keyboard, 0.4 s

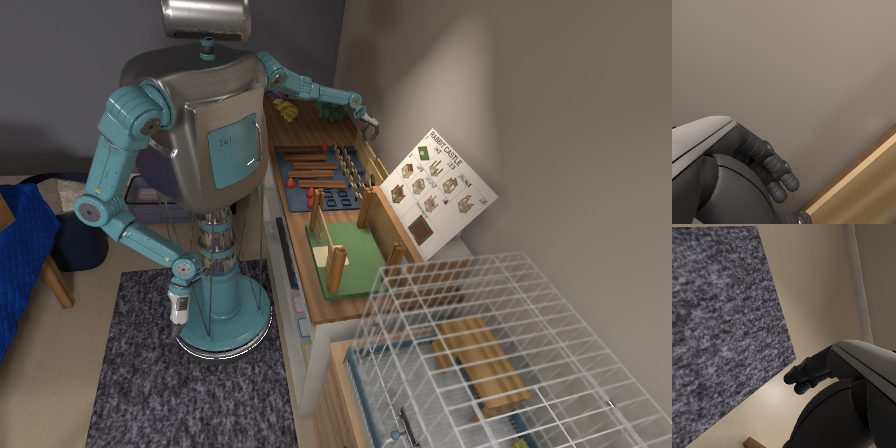R -376 1042 648, -55 83 12, 34 35 -87, 96, tips 15 -12 123, 21 106 124, 4 106 125. L 289 812 1622, 6 100 1, -97 6 -25, 20, tips 15 -30 124, 21 -64 125, 4 -64 125. Base. Camera 1774, 10 65 75, 99 -15 0

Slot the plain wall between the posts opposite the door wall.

L> f3
